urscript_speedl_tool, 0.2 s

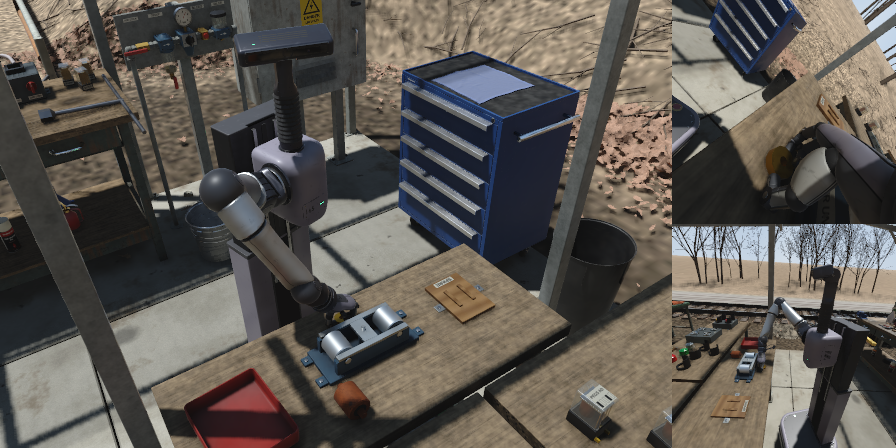R -28 1010 960, 1 100 1, 85 -1 52, 19, tips 14 17 91, 14 59 91, 5 36 59, -8 34 52. Base. Camera 1870, -3 59 81, 100 4 0

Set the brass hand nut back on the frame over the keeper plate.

speedl(in_tool([0.003, -0.001, -0.056, 0.00, 0.01, -0.30]), a=5)
rq_move(244)
set_thumb([0.000, 0.000, 0.000])
set_index([0.000, 0.000, 0.000])
set_middle([0.000, 0.000, -0.006])
set_ring([0.000, 0.000, -0.008])
set_base([0.000, 0.000, 0.00])
